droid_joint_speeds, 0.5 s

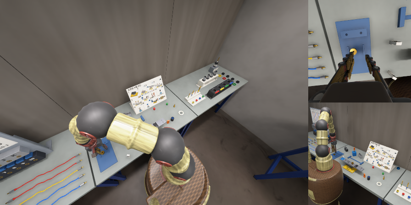R joints -42 23 37 88 -1 33 47, 447 375 942, 0 -2 -100, -7 -100 2, 40. Torso joints 337. Base. Camera 41 156 1822, 52 -35 -78, -55 -84 1

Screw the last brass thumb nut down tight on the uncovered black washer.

[-0.04, 0.10, -0.01, -0.09, 0.02, 0.01, -0.09, 0.70, 0.000, 0.000, 0.000, 0.000]
